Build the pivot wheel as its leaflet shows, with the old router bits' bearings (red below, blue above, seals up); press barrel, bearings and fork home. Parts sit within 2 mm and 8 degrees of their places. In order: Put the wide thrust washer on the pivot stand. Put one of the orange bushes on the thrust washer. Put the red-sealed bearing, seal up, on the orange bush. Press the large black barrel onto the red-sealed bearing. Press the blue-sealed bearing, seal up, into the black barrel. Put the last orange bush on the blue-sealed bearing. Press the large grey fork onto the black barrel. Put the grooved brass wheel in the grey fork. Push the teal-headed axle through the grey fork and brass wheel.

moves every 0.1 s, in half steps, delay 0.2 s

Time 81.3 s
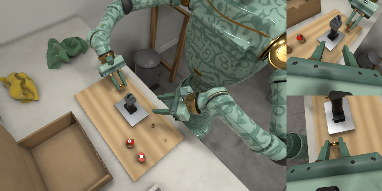C559 R479658354541576450423500436025e477621450 L512643323422557526531500595051e614643283

R518416449
R519418451
R519426457
R515440465
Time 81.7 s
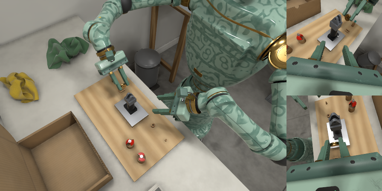C559 R483641343541577450423500436025e476612439 L512643323422557526531500595051e614643283

R508466478
R502488493
hold
hold
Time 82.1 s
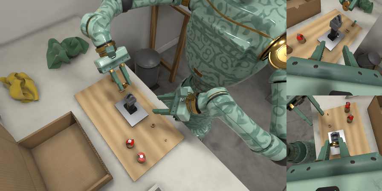C559 R485633338541577450423500436025e477607434 L512643323422557526531500595051e614643283

hold
hold
R513500487
R523502474
R523502471
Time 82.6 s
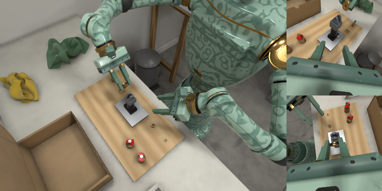C559 R485633337541576450423500437025e477608433 L512643323422557526531500595051e614643283

R518502478500502500500
R511502486
R507502492
R505502496
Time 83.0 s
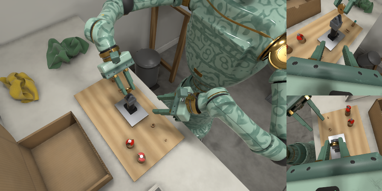C559 R489634332540577450422500437025e479608429 L512643323422557526531500595051e614643283

hold
hold
hold
R501502502
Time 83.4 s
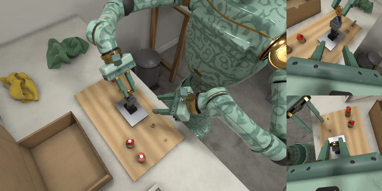C559 R490635331540577450422500437025e479608428 L512643323422557526531500595051e614643283

R501506502
R498508501
R498508501
R500512500
R503516500
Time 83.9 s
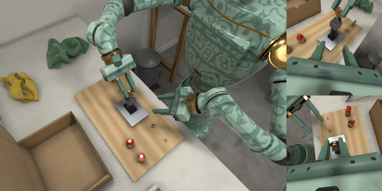C559 R489636331540577450422500437025e479609428 L512643323422557526531500595051e614643283

R501516502
R501514502
R501508502
R500502500
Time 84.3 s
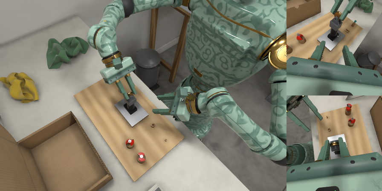C559 R489639331540577450422500437025e479611429 L512643323422557526531500595051e614643283

hold
hold
R501500502500500500515
hold
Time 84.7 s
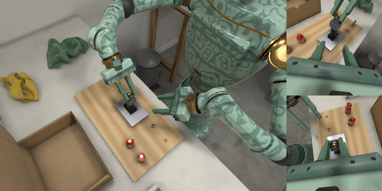C559 R489640331541577450422500437025e479611429 L512643323422557526531500595051e614643283

hold
hold
R498496504
R487486518
